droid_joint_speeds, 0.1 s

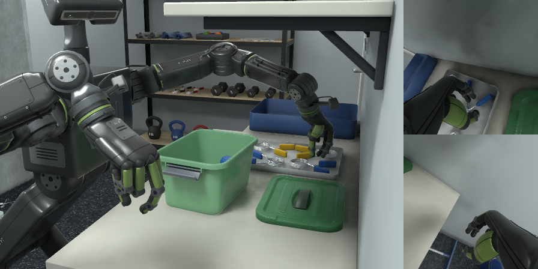R joints 129 88 -101 124 -98 85 -139, 394 -376 196, -1 0 -100, 100 -10 -1, 24, tips 15 27 124, 23 66 126, 6 66 125, -10 40 66, -22 39 59. L joints 110 37 -123 69 83 -76 87, 610 348 72, -12 -10 -99, -56 -81 15, 23, tips 15 -28 124, 23 -66 126, 6 -67 125, -10 -40 66, -22 -39 59. Torso joints 354. Base. Camera 711 -925 487, -34 90 -28, 94 35 0

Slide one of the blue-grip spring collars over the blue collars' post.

[0.00, 0.00, 0.00, 0.00, 0.00, 0.00, 0.00, 0.74, 0.000, 0.000, 0.000, 0.000, 0.000, 0.000, 0.000, 0.000, 0.000, 0.000, 0.000, 0.000, 0.000, 0.000, 0.000, -0.04, 0.00, 0.01, -0.08, 0.00, 0.03, -0.06, 0.75, 0.000, 0.000, 0.000, 0.000, 0.000, 0.000, 0.000, 0.000, 0.000, 0.000, 0.000, 0.000, 0.000, 0.000, 0.000, 0.000, 0.000, 0.000, 0.00]
